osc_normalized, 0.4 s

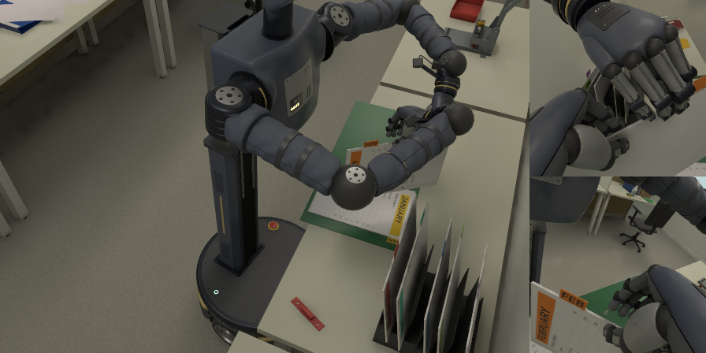R 360 98 1080, -28 -6 -96, -74 65 18, 17, tips 15 31 124, 21 63 126, 4 63 125, -13 63 122, -27 65 109. L 415 163 1050, -18 -40 -90, -60 77 -22, 0, tips 16 -43 123, 21 -57 126, 4 -54 125, -12 -51 121, -27 -50 109. Base. Camera 650 -904 1990, -39 56 -73, 82 58 0

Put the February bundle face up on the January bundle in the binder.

[0.013, 0.002, -0.170, 0.010, 0.008, 0.001, 0.84, 0.000, 0.024, -0.001, 0.000, -0.036, 0.000, -0.001, -0.029, 0.000, 0.000, -0.028, 0.000, 0.001, -0.023, 0.000, 0.000, 0.000, 0.000, 0.000, 0.000, 0.000, 1.00, -0.008, 0.002, 0.001, 0.000, 0.000, 0.000, 0.000, 0.000, 0.000, 0.000, 0.000, 0.000, 0.000, 0.000, 0.000, 0.000, 0.000, 0.000]
